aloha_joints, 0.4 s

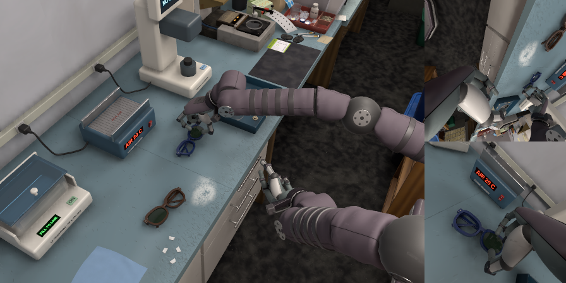R joints -3 74 15 34 -41 41 10, 883 -136 919, 2 0 -100, 99 17 2, 20, tips 15 16 122, 15 66 123, 7 38 66, -9 36 57, -23 36 52. L joints -1 28 5 126 144 21 -4, 598 -24 1018, 78 -62 5, -4 3 100, 18, tips 15 -18 139, 15 -67 141, 7 -35 80, -9 -32 70, -22 -32 62. Torso joints 531. Camera 380 660 1891, 33 -59 -73, -87 -49 0
[-0.015, 0.484, 0.089, 2.196, 2.521, 0.358, -0.067, 0.16, 0.015, -0.018, 0.139, 0.015, -0.067, 0.141, 0.007, -0.035, 0.080, -0.009, -0.032, 0.070, -0.022, -0.032, 0.062, -0.057, 1.285, 0.256, 0.593, -0.723, 0.708, 0.180, 0.18, 0.015, 0.016, 0.122, 0.015, 0.066, 0.123, 0.007, 0.038, 0.066, -0.009, 0.036, 0.057, -0.023, 0.036, 0.052, 0.531]

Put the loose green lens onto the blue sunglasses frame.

[-0.014, 0.486, 0.090, 2.197, 2.524, 0.361, -0.072, 0.16, 0.015, -0.017, 0.139, 0.015, -0.067, 0.141, 0.007, -0.035, 0.080, -0.009, -0.032, 0.071, -0.022, -0.032, 0.062, -0.052, 1.401, 0.447, 0.378, -0.868, 0.817, 0.120, 0.22, 0.014, 0.013, 0.122, 0.015, 0.069, 0.123, 0.007, 0.036, 0.072, -0.009, 0.034, 0.062, -0.022, 0.034, 0.056, 0.532]
